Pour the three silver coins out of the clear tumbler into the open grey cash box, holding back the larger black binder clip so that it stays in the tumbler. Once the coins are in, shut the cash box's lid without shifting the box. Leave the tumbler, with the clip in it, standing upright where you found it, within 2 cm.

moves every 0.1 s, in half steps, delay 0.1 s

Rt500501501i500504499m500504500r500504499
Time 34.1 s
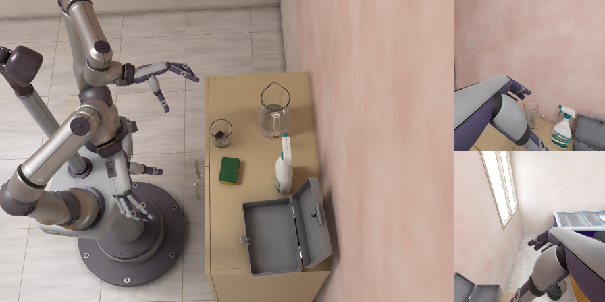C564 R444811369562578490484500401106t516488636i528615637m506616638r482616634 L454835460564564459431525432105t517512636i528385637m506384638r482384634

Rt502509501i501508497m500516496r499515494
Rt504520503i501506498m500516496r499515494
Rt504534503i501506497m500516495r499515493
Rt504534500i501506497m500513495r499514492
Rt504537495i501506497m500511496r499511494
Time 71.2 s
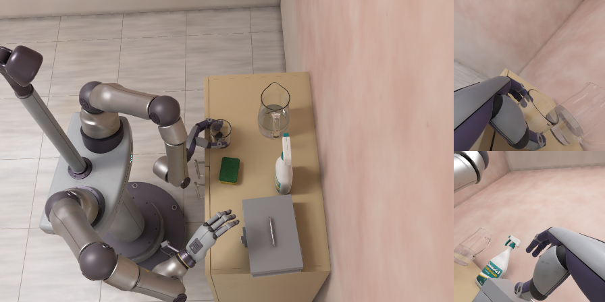C564 R487895377569546556535411529066t517510636i526593638m505593638r484594634 L481921471596522518519498402068t518494637i526409638m505410638r485410633

Li502510500r498503500
Li502510500r498503500
Lt500487500i501506500m500504500r499502500
Lt500498500i500501500m500501500r500501500
Lt500501500i500499500m500499500r500499500
Lt500501500i500498500m500499500r500498500
Lt500501500i500497500m500498500r500497500
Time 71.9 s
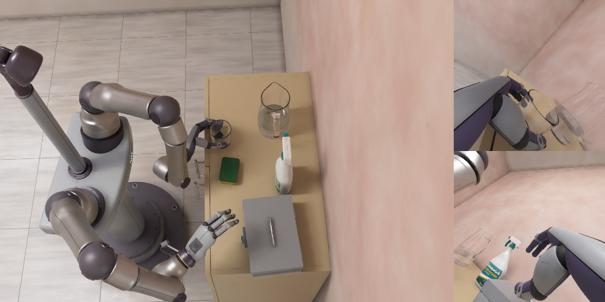C564 R487894377569546556535411529066t517510636i526593638m505593638r484594634 L481922471596522518519498402071t517496637i526408638m505408638r485409633

Lt500501500i500497500m500497500r500497500
Lt500507500i501491500m500490500r499490500
Lt499512500i501487500m500485500r499486500
Lt499508500m500488500r499488500
Lt500502500
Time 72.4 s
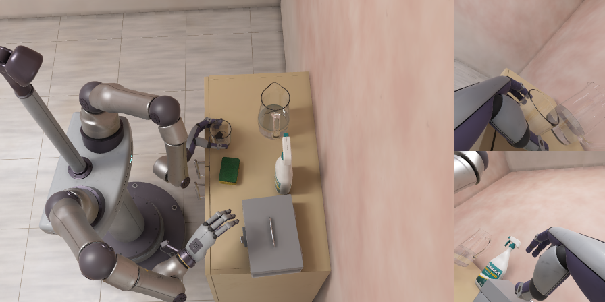C564 R487894377569546556535411529066t517510636i526593638m506593638r484594634 L481922472596522518519497402094t517507637i527396638m506396638r483396634

L494500501t500497500
L480496498
L461490491
L443482489
L435474488
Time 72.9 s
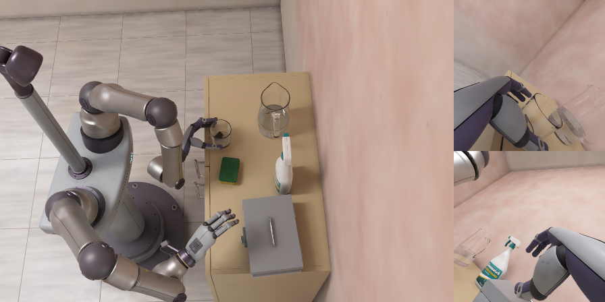C564 R487894377569546556535411529066t517510636i526593638m506593638r484594634 L475920470596522518519497402095t517505637i528393638m505392638r483392633

L433466486
L437462487
L447462490
L463470493
L484486497
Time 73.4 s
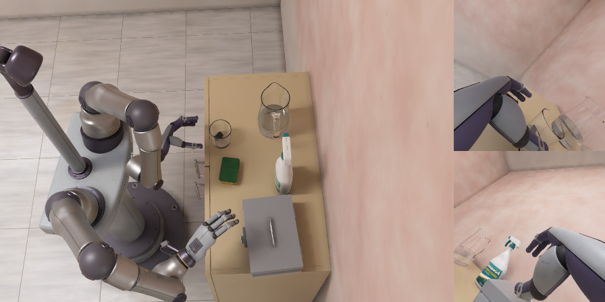C564 R487894377569546556535411529066t517510636i526593638m505593638r484594634 L459912468596522517519497402095t517505637i528393638m506392638r483392633

hold
L500500500
hold
hold
hold
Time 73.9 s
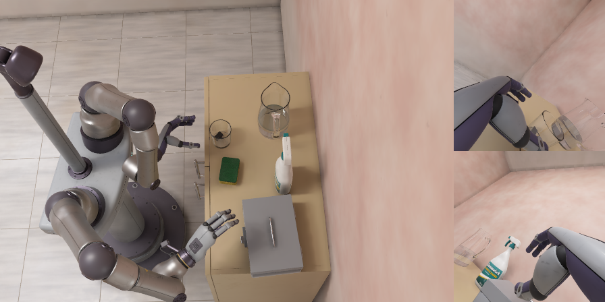C564 R487894377569546556535411529066t517510636i526593638m506593638r484594634 L457910467596522518519497402095t517505637i528393638m505392638r483392633

hold
hold
hold
hold
hold
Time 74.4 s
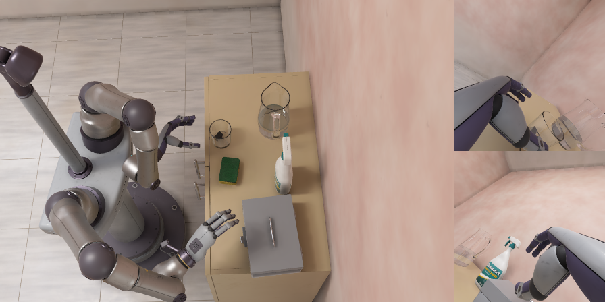C564 R487894377569546556535411529066t517510636i526593638m505593638r484594634 L457910467596522518519497402095t517505637i528393638m505392638r483392633

done
